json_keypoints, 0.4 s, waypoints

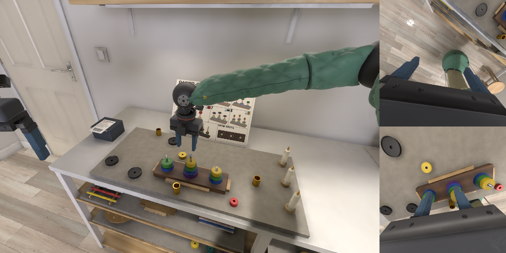R 685 -9 143, 0 0 -100, -43 -90 0, 52. L 447 364 326, 0 0 -100, 0 -100 0, 110. Camera 149 0 586, 83 -3 -55, -4 -100 0
{"right": {"points": [686.0, -8.7, 263.3, 700.9, 23.6, 143.2, 670.1, -41.2, 143.4]}, "left": {"points": [447.0, 364.5, 446.1, 447.0, 299.1, 326.3, 446.9, 429.1, 325.9]}}

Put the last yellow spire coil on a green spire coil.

{"right": {"points": [752.4, 8.9, 188.6, 764.8, 43.0, 68.8, 740.6, -24.5, 68.5]}, "left": {"points": [447.1, 363.9, 446.2, 447.1, 298.6, 326.5, 447.1, 428.6, 326.0]}}
